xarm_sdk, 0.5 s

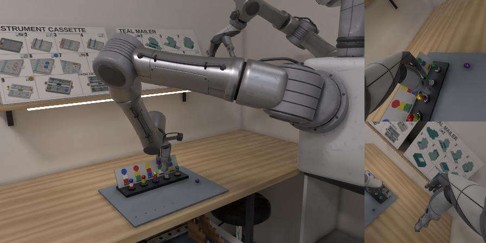R 545 -139 452, 0 0 -100, 100 0 0, 104, tips 9 -10 133, 25 112 135, 7 113 135, -11 113 131. L 632 94 59, 1 -1 -100, -62 78 -1, 0, tips 18 -40 122, 19 -65 123, 7 -48 70, -11 -45 62. Base. Camera -158 824 497, 67 -70 -23, -73 -69 -2
right.set_servo_cartesian([544.6, -139.4, 451.7, -179.9, 0.0, 90.0])
right.set_gripper_position(850)
right.move_thumb(8.8, -10.0, 133.1)
right.move_index(24.9, 112.3, 134.9)
right.move_middle(6.5, 112.7, 135.3)
right.move_ring(-11.4, 113.1, 131.3)
left.set_servo_cartesian([632.2, 94.1, 59.4, -179.3, -0.1, -141.5])
left.set_gripper_position(3)
left.move_thumb(17.9, -40.0, 122.1)
left.move_index(18.9, -65.1, 123.3)
left.move_middle(7.0, -48.2, 70.3)
left.move_ring(-10.6, -44.9, 62.0)
base.move(0.0, 0.0, 0.0)

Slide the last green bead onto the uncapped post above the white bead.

right.set_servo_cartesian([544.7, -139.4, 451.6, -179.9, 0.1, 90.0])
right.move_thumb(8.8, -9.9, 133.1)
left.set_servo_cartesian([632.0, 94.8, 53.3, -179.2, 0.0, -141.3])
left.set_gripper_position(0)
left.move_thumb(18.0, -44.1, 120.7)
left.move_index(19.4, -61.0, 121.7)
left.move_middle(7.0, -47.7, 70.5)
left.move_ring(-10.6, -44.8, 62.4)
base.move(-0.2, 0.0, 0.0)
